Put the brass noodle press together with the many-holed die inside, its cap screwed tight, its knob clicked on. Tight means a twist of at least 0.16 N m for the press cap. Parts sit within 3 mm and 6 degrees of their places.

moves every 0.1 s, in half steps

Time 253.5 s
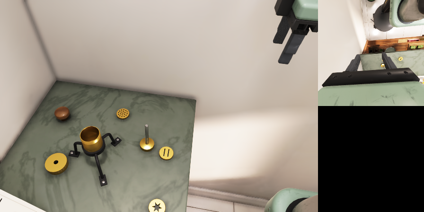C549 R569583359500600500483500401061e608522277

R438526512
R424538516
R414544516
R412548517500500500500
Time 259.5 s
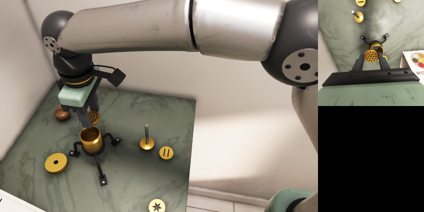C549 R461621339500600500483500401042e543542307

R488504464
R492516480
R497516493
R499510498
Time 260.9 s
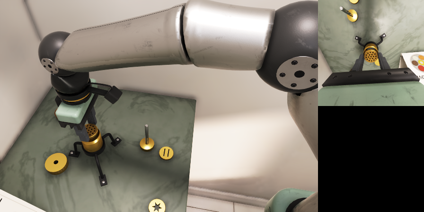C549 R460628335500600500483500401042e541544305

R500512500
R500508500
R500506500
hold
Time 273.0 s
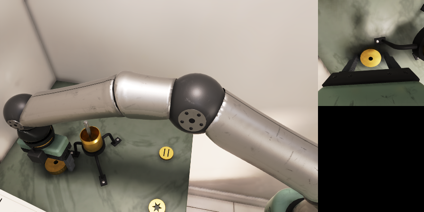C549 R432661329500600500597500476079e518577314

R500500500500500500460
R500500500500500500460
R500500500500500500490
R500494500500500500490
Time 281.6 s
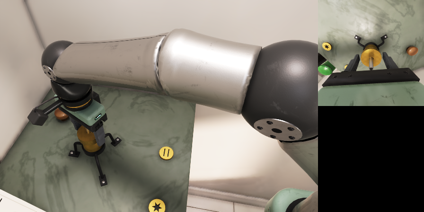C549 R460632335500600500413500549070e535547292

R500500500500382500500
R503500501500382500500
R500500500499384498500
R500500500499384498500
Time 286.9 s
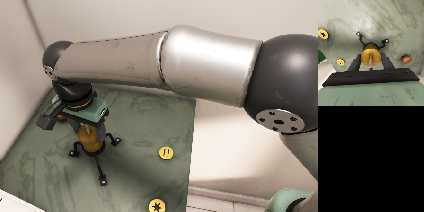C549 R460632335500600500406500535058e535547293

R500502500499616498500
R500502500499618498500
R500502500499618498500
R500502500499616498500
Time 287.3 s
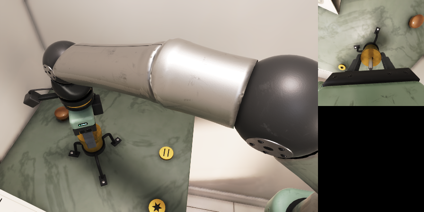C549 R460633335500600500469500595058e532549287

R500502500499608498500
R500502500499568498500
hold
R500502500500504500500
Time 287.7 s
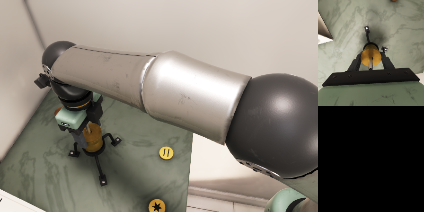C549 R460633335500600500531500595058e530551284

R500502500500500500500
R500502500500500500512
hold
hold
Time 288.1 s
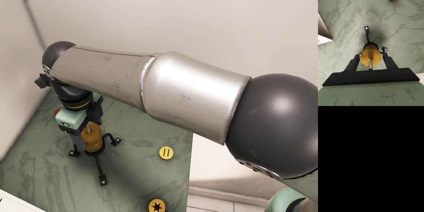C549 R460633335500600500532500595070e530551284

hold
R500498500500490500500
R500498500500450500500
R500498500500406500500
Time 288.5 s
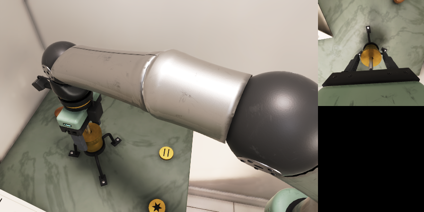C549 R460633335500600500516500599070e531550285

R501500502500386500500
R500500500500384500500
R500500500498384501500
R500498500498382501500
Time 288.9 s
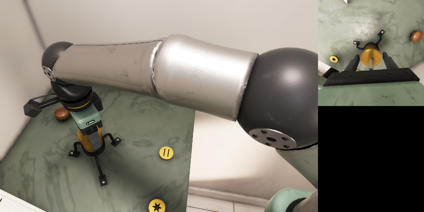C549 R460633335500600500434500575070e534547291

R500500500500382500500
R499500498500384500500
R500500500500384500500
R501500502500384500500
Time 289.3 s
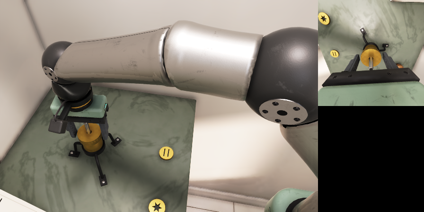C549 R460633335500600500400500506070e537546296

R500500500500382500500
R500500500498382501500
R500500500500384500500
R500500500500384500500
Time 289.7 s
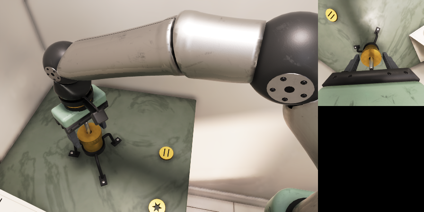C549 R460633335500600500442500419070e539545302

R499500498500384500500
R500500500500384500500
R500500500500382500500
R500500500500382500500
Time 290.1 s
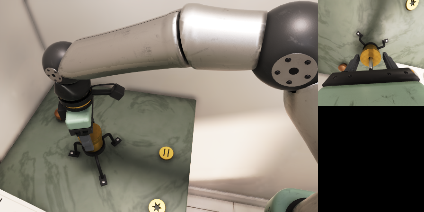C549 R460633335500600500528500404070e541545308

R501500502500384500500
R500500500500384500500
R500500500500384500500
R500500500500384500500
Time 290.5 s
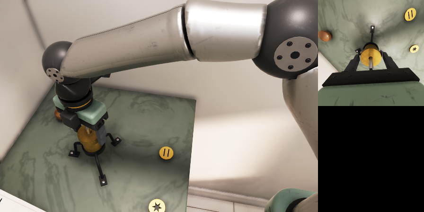C549 R460633335500600500592500461070e543545314

R500500500500384500500
R500500500500384500500
R500500500500384500500
R500500500500384500500
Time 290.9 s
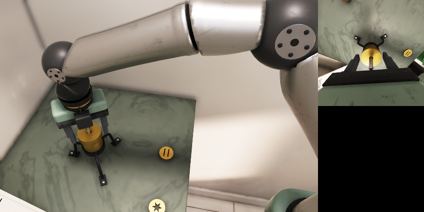C549 R460633335500600500588500548070e545547320

R500500500500382500500
R500500500498392501500
R500500500498434501500
R500500500500478500500
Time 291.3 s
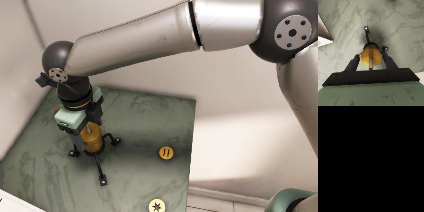C549 R460633335500600500533500594070e546549325

R500500500500496500500
hold
hold
R500502500500502500460
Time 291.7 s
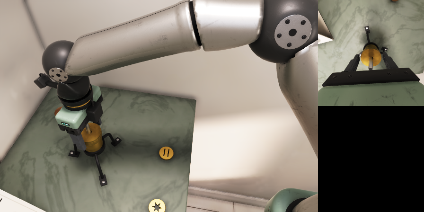C549 R460632335500600500531500595070e546549325

R500502500500500500460
R500500500500500500460
R499500498500500500490
R499500498500508500490
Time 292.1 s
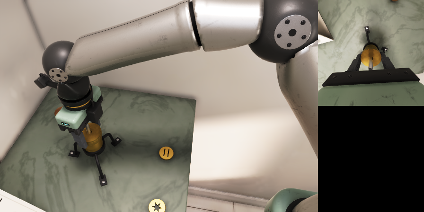C549 R460633335500600500532500595058e546549325

R499500498500550500490
R500502500500594500500
R499502498500612500500
R499502498500616500500
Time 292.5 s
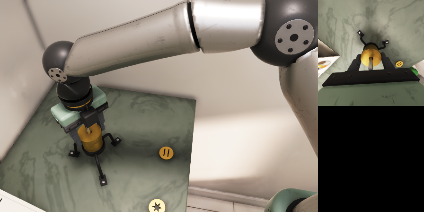C549 R460633335500600500572500569058e545547321

R499502498500616500500
R499502498500616500500
R499502498500616500500
R499502498499616498500
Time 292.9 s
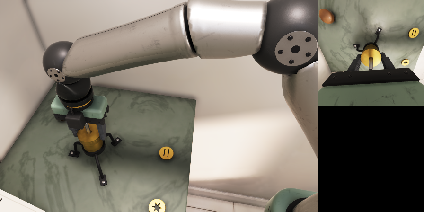C549 R460633335500600500599500488058e543545315

R499502498499616498500
R499502498500616500500
R499502498499616498500
R499502498499616498500
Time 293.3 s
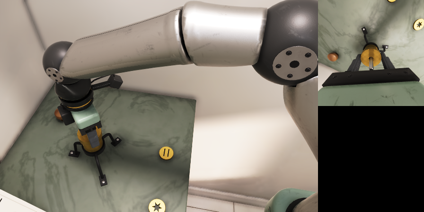C549 R460633335500600500553500415058e541545309

R499502498500616500500
R499502498500616500500
R500502500500616500500
R500502500500616500500
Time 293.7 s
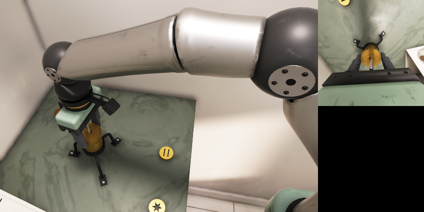C549 R460633335500600500457500410058e539545303

R500502500500616500500
R500502500500616500500
R500502500500616500500
R500502500500616500500
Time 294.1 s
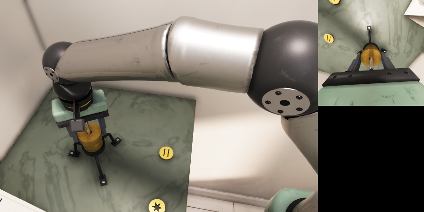C549 R460633335500600500406500466058e537546298

R500502500500616500500
R500502500500616500500
R500502500500616500500
R500502500500616500500
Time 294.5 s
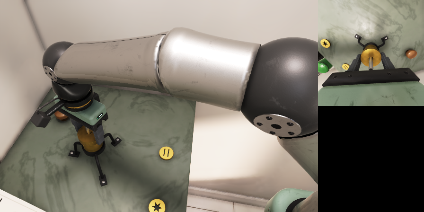C549 R460633335500600500421500561058e534547292

R500502500500616500500
R500502500500614500500
R500502500499606498500
R500502500499592498500
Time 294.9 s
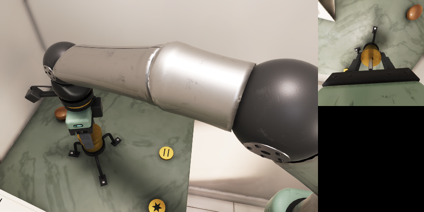C549 R460633335499600500485500599058e532549286

R500502500500572500500
R500502500500554500500
R500502500500534500500
R500502500499520498500
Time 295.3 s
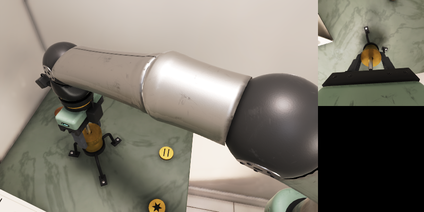C549 R460633335500600500535500594058e530551283

hold
R502502499500508500500
hold
hold
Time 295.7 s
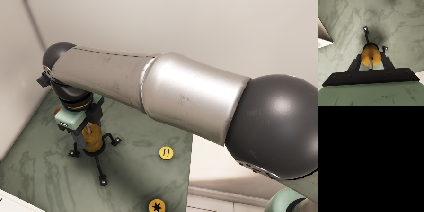C549 R460633335500600500538500592058e530551283

R500502500500504500514
hold
R500500500
hold
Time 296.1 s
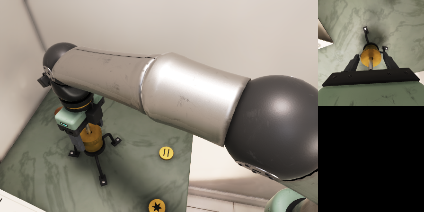C549 R460633335500600500539500592072e530551283

hold
hold
R500482500500500500494
R498462501499496498500
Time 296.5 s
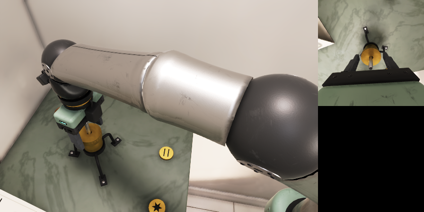C549 R460631335500600500539500592072e530551283

R497442503498478496500
R491428510498456496500
R482420525499430492500
R468426539500410489500
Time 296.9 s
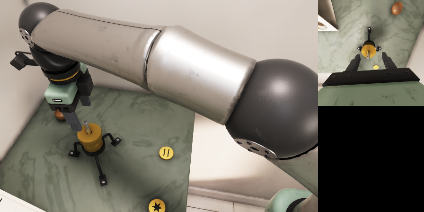C549 R457614339505600501499499600066e531550289

R452462556502402488500
R442498569504400488500
R439532572504398488500
R442552569507398491500
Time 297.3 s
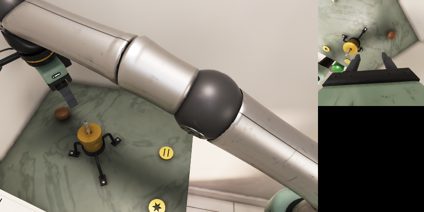C549 R445615353510599510429500571066e520569306

R444564564509400494500
R444572559509400496500
R447576556510398498500
R449574551511400500500
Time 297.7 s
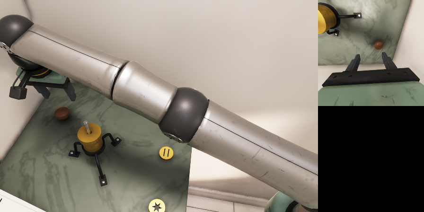C549 R433631366500598522400500501066e514588316

R455572542509408501500
R461568537505418502500
R473554524503436503500
R482542514501454502500
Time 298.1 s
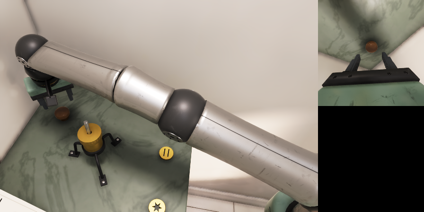C549 R426644373487597522415500448066e514591319

R489524505501476502500
R495514504
hold
R500502500500500500500
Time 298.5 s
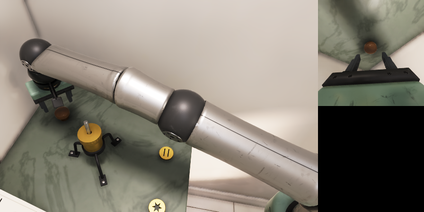C549 R425647373485597521418500442066e514592320

hold
hold
R500516500
R500530500
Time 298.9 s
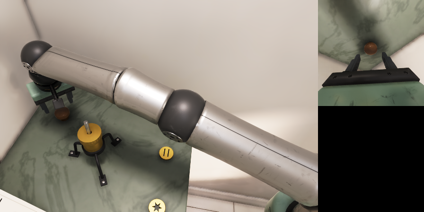C549 R425648373485597521418500442066e514592320

R500542500
R500548500
R500542500
R500530500
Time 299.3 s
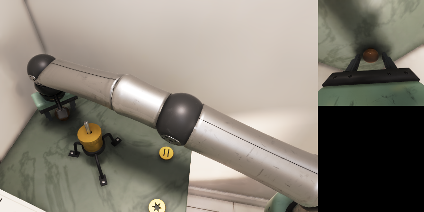C549 R425657373485597521418500442066e513594319

R502518499
R500510500
hold
hold
hold
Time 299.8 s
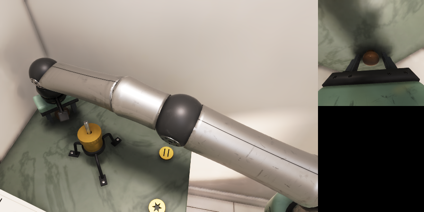C549 R425660373485597521418500442066e513594319

R500500500500500500460
R500500500500500500460
R500500500500500500460
R500500500500500500490
R500498500500500500490
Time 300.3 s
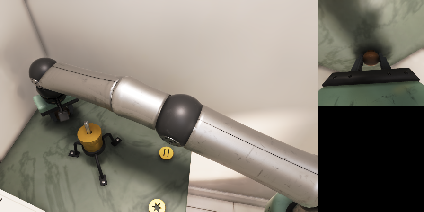C549 R425660373485597521418500442044e513594319

R505488496500500500490
R510474492
R518456480e507440469
R525442471
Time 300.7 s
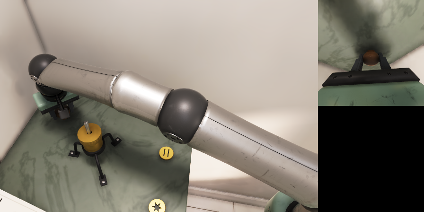C549 R426656372485597521418500442044e514586315

R535426460
R546418453
R550414447
R549416445
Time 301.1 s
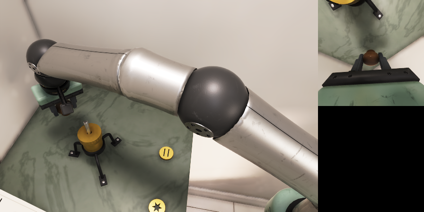C549 R436637361484596521418499442044e522564304

R551420445
R553420444
R554422441
R553428439
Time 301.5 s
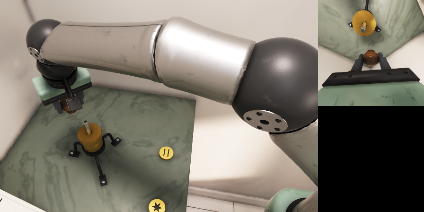C549 R448620349484596521418499442044e535547294

R552440442
R548456448
R535484460
R522506476
